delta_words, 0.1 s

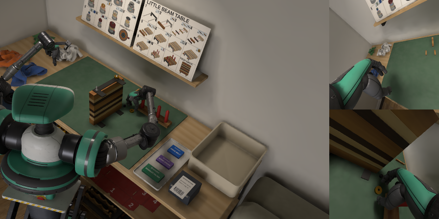R -7 1358 1489, -1 100 0, -63 0 78, 41, tips 15 19 124, 23 75 125, 6 75 125, -10 41 65, -22 39 59. L -449 1107 1526, 0 100 1, 10 0 -99, 40, tips 15 -19 125, 23 -74 125, 6 -75 125, -10 -40 66, -22 -39 60. Base. Camera 2232, 9 67 74, 99 -14 0

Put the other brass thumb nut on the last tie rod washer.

R left 2 down 2 away 2 open 2t500499500i500501500m500501500r500500501l500500500 L right 0t500500500i500500500m500500500l500500500 B500500500
